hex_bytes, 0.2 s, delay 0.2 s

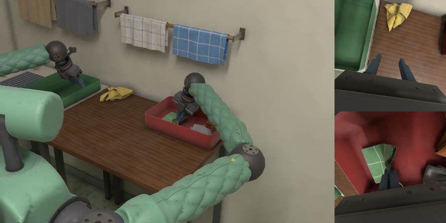R 67 862 1501, -28 94 19, 78 34 -52, 3. L -396 740 1594, 26 88 39, 83 0 -56, 50. Camera 903, 1 48 88, 100 -2 0

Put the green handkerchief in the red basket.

800800831800800800F7A8018057FE8008008008C3
